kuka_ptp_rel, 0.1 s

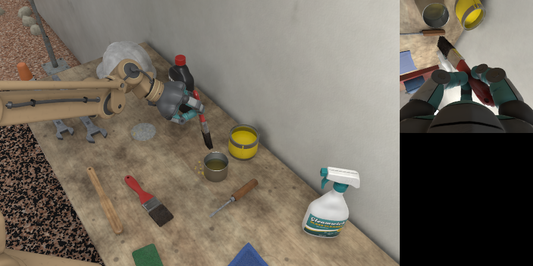R joints 20 22 124 -49 64 44, 555 -347 262, 18 -79 -59, 54 -42 73, 13, tips 0 -8 111, 18 11 118, -18 10 118. Torso joints 145. Camera -186 -485 941, 69 12 -72, 16 -99 0

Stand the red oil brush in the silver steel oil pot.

PTP_REL {A1 0.03, A2 0.71, A3 1.41, A4 -0.27, A5 0.59, A6 5.46}
GRIP(0.6)
